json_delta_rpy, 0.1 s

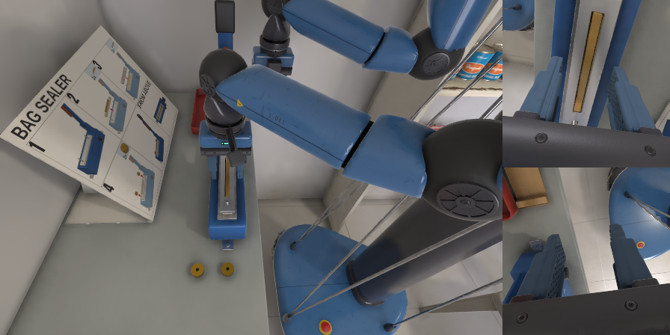R 319 -317 146, 0 0 -100, -100 1 0, 46. L 431 -86 105, 0 0 -100, 100 0 0, 46. Base. Camera 423 260 518, -8 -65 -76, -100 7 5

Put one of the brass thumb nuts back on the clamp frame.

{"left": {"position": {"x": 4.2, "y": 15.2, "z": 11.4}, "rotation": {"roll": 0.0, "pitch": -0.1, "yaw": 4.2}}}
